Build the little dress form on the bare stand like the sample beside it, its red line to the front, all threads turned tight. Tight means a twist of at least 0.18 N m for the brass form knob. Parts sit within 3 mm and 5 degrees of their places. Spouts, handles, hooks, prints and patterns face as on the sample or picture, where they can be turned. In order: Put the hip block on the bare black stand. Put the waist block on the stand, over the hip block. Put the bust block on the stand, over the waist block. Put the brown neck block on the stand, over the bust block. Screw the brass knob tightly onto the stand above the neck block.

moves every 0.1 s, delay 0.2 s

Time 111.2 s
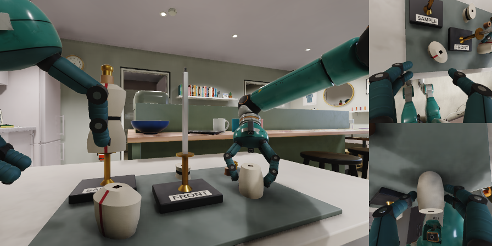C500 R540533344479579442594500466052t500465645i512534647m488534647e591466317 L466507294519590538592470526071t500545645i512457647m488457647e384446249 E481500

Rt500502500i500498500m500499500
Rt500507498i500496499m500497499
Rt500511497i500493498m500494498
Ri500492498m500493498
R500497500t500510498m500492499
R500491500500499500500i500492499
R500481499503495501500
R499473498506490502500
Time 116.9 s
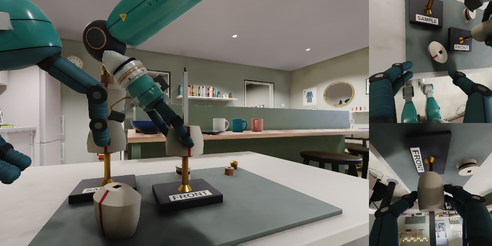C500 R499509335560577521468500595047t500468645i512532647m488532647e529430307 L466507294519590538592470526071t500545645i512457647m488457647e384446249 E481500

R500500500500499500500t500502500i500498500m500498500
Rt500499500i500501500m500501500
R500500499500499500500t500498500i500502500m500502500
R500500499500499500500t500497500i500503500m500503500
R500499500500498500500t500496500i500504500m500504500
R497497499t500490500i500510500m500510500
R494492498501500500500i500508500
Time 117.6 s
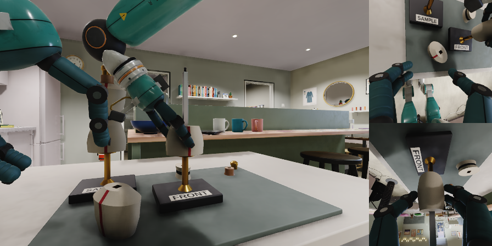C500 R499509334560577522466500594052t500465645i512535647m488534647e529430307 L466507294519590538592470526071t500545645i512457647m488457647e384446249 E481500

R488482498502502502500
R483470498504503504500
R481459499507505507500e497481485
R481452501509508510500e501478483
R485452508512511514500e508479486
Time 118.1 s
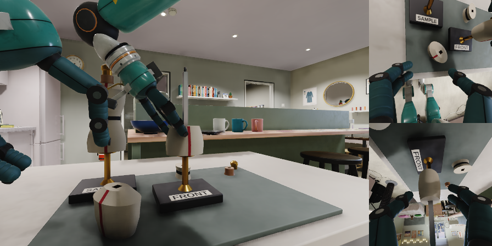C500 R493499334557578524468494595070t500456645i512543647m488543647e528425302 L466507294519590538592470526071t500545645i512457647m488457647e384446249 E481500

R491456515514513517500
R500467524514515521500e529489502
R508482531514517524500e541500514
R516500538513518526500e549510522
R519515541511518527500e552519524
